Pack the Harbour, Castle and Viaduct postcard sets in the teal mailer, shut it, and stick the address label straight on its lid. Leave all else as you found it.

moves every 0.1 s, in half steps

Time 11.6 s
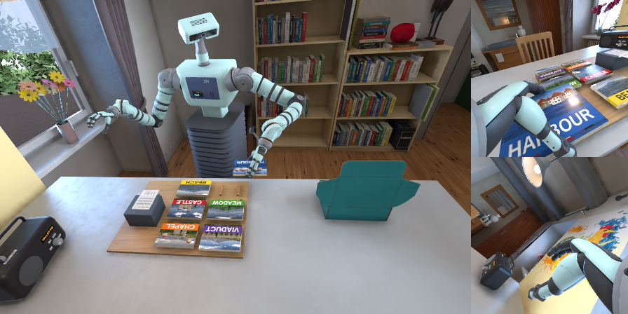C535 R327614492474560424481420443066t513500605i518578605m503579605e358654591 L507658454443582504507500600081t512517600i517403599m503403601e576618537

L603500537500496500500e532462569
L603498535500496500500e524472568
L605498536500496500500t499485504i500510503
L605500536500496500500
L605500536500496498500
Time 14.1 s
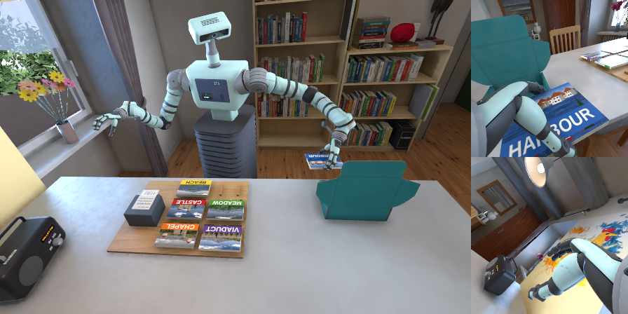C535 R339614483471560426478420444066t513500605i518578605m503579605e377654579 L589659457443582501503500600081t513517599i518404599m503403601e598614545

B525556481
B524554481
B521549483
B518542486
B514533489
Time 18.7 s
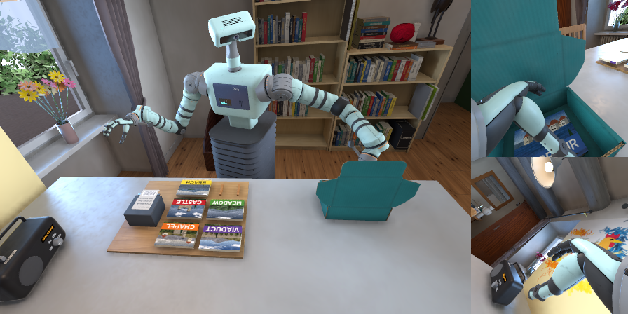C535 R359614466464560429473420446066t513500605i518578605m503579605e403654560 L598659416444582506511500599081t511524596i518399596m503398597e620615507

L411454518500500504500t501500499
L403474517501500506500t501500499
L401488513501500506500
L397496514501502508500t501500500e505486487
L397498514501502508500e504488479
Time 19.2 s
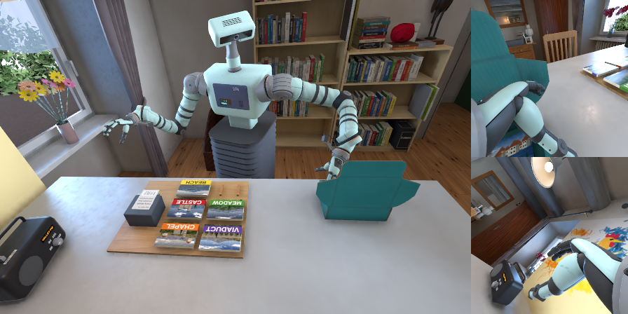C535 R359615466464560429473420446066t513500605i518578605m503579605e403654560 L570655420440580507512500599081t513523596i518398596m503398597e622609509

L399498512501500506500e501492470
L399498512499500506500
L399498512499500508500
L398500508501500506500e483540460
L398502506501500506500
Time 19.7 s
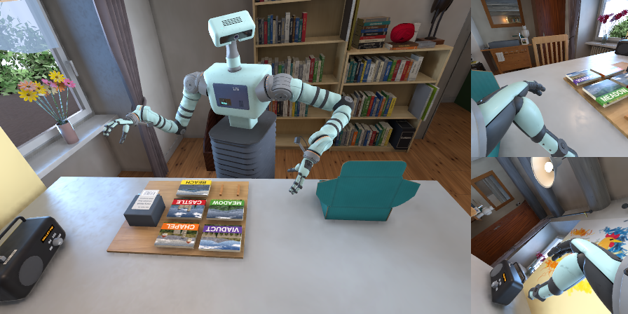C535 R359614466464560429473420446066t513500605i518578605m503579605e403654560 L542655422436576507512500599081t513523596i518398596m503398597e621612499

L398502504501500506500
L398504502501500506500
L397504500501500506500
L397504500501500506500
L399506497
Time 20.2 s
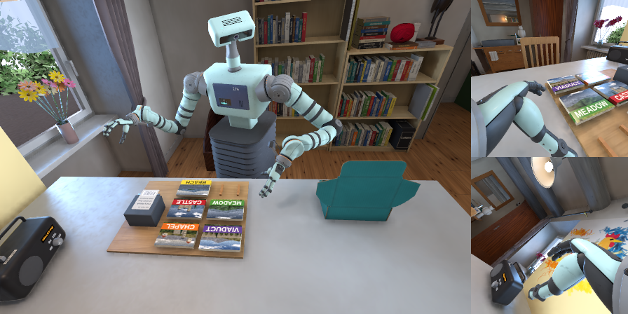C535 R359614466464560429473420446066t513500605i518578605m503579605e403654560 L516657422432573508512500599081t513523596i518398596m503398597e607633487

L399508495500500504500
L399508493499500506500e408570468
L399508493499500506500
L399508495500498504500
L399508495500498504500
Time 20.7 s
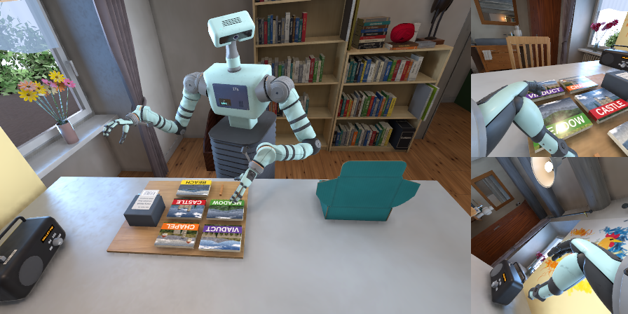C535 R359614466464560429473420446066t513500605i518578605m503579605e403654560 L484660420429570508511500599081t513523596i518398596m503398597e581650478

L401508493500500504500
L401508493501500506500
L401510493501500506500
L401510493500500504500
L401510493500500504500
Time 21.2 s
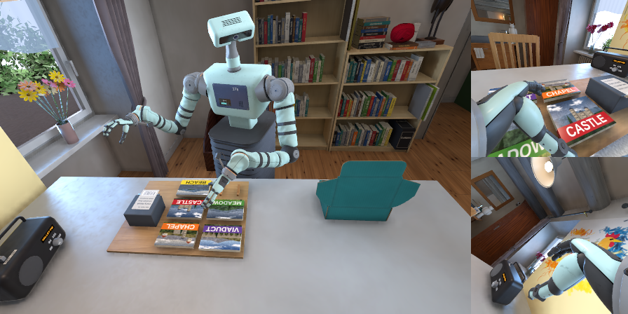C535 R359614466464560429473420446066t513500605i518578605m503579605e403654561 L455663418426567509512500599081t513523596i518398596m503398597e555656473

L409508492500498504500
L421506493498498504500
L443504496498500504500e454490487
L470502497e480488482
L490500497e494492487
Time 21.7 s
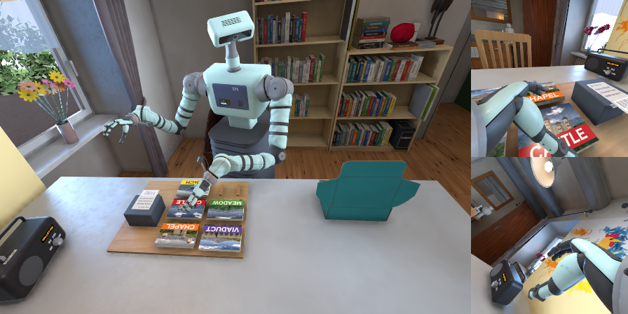C535 R359615466464560429473420446066t513500605i518578605m503579605e403654561 L438665417424565509512500599081t513523596i518398596m503398597e539654470

Le499498494
hold
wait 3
L504498500
L504500500
hold
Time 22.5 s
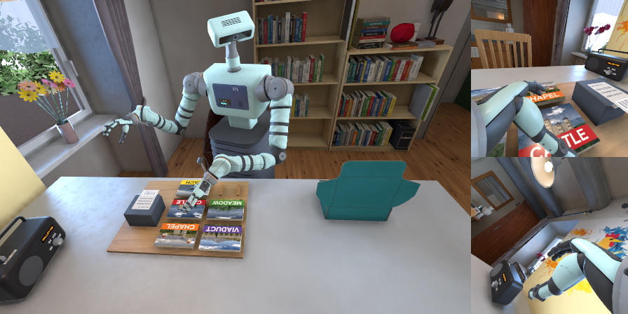C535 R359615466464560429473420446066t513500605i518578605m503579605e403654561 L438665416424565509511500599081t513523596i518398596m503398597e539654469

hold
hold
L500502502500500496500
L498510502499500492500
L492520501498500484500e486488483
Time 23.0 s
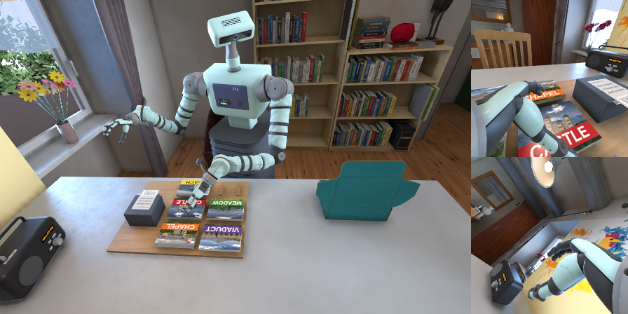C535 R359615466464560429473420446066t513500605i518578605m503579605e403654561 L438667416426567508512500599081t513523596i518398596m503398597e538654469

L488532501497498476500e481480472
L486540502497498474500e473482479
L486542504497500476500e472484483
L490536503498500482500e480486482
L494524501499500490500e486488485
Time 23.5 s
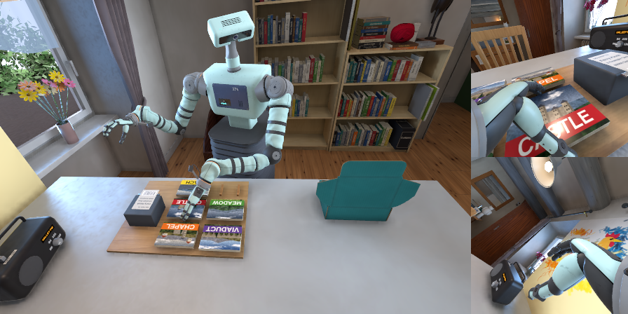C535 R359615466464560429473420446066t513500605i518578605m503579605e403654561 L434679417442581506511500599081t513523596i518398596m503398597e533650464

L498512500e493494493
hold
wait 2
Lt500498502i500501501m500503502
Lt500492505i500506504m500508505
Lt500488507i500510507m500511507
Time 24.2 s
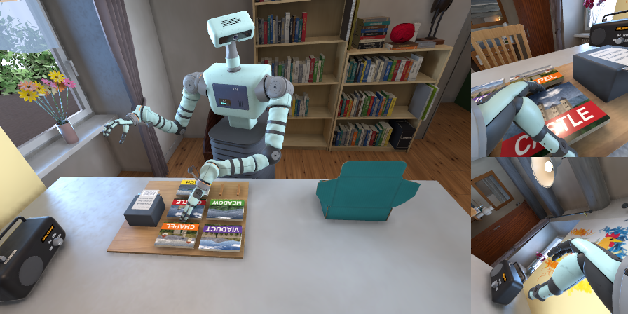C535 R359615466464560429473420446066t513500605i518578605m503579605e403654561 L434680417443582506511500599081t513522597i518400597m503401599e532649463

Lt500495503m500505503
Lt500497500i499502500m500500499
Lt500490503i499506501m500502499
Lt500483505i499509502m500505500
Li499509503m500506501
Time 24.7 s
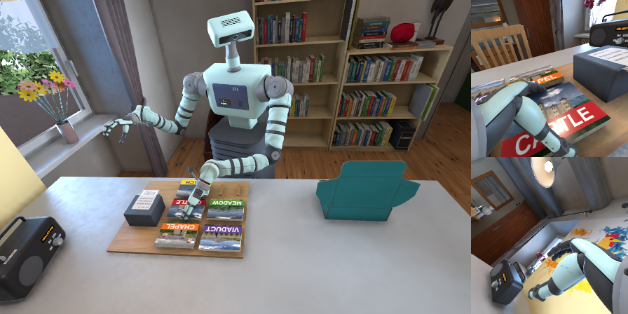C535 R359615466464560429473420446066t513500605i518578605m503579605e403654561 L434680417443582506511500599081t513518599i518402599m503403601e532649463

Lt500483505i499512504m500508502
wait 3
L502484500
L502468500
L504444502
L508422503
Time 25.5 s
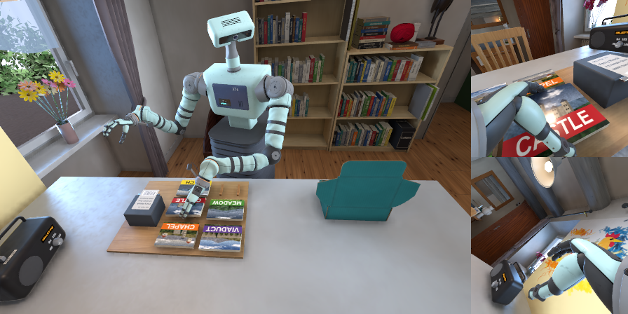C535 R359615466464560429473420446066t513500605i518578605m503579605e403654561 L434674417443582506511500599081t513516600i518404599m503404601e532649462

L530414503e515492486
L555420504e535498488
L581446507e558508497
L600472509e579514507
L606488508e588512514
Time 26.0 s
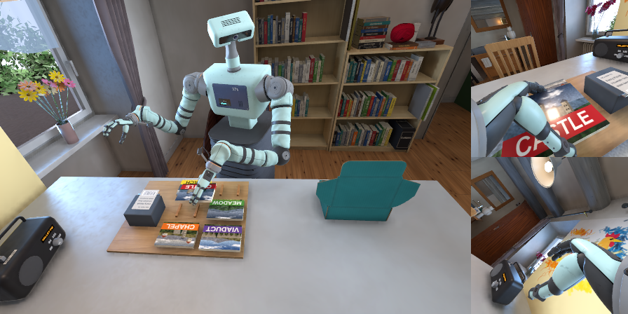C535 R359615466464560428473420446066t513500605i518578605m503579605e403654561 L451658418443582506511500599081t513517600i518404599m503404601e544650462

L608494508e593508518
L608494510e597500521
L608494510e599494523
L608496510e600486527
L608496508
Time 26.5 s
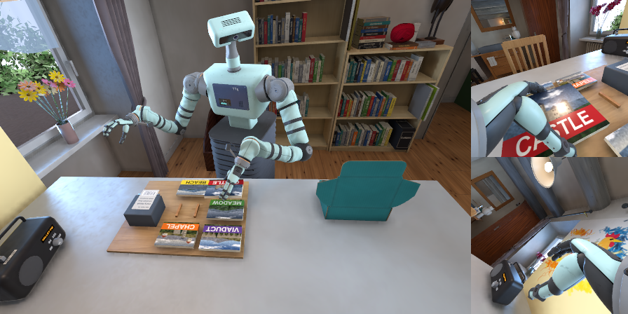C535 R359615466464560428473420446066t513500605i518578605m503579605e403654561 L480657420443582506511500599081t513517600i518404599m503404601e571650468

L608494508
L608496510
L608496510
L606496508
L605496506
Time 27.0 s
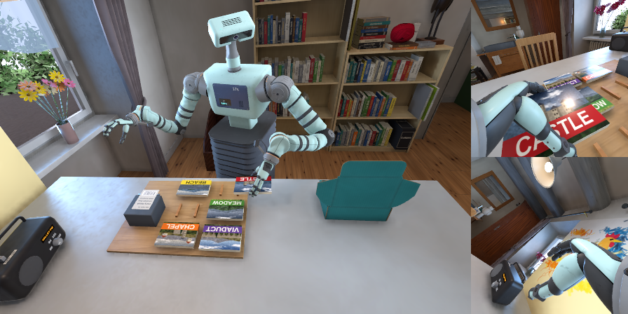C535 R359614466464560428473420446066t513500605i518578605m503579605e403654561 L506656422443582506511500599081t513517600i518404599m503404601e598639481

L607496506
L605496504
L605498502e555436558
L605500500502500500500e547438555
L604500498t500485505i499511504m502507502e538440550
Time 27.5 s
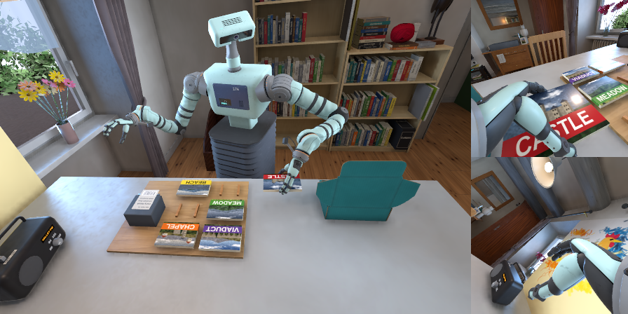C535 R359614466464560428473420446066t513500605i518578605m503579605e403654561 L538656422442581507511500599081t513517600i518404599m503404601e616621497

L604500494
L604500492
L604502492e512472533
L606502492e503494530
L604502490
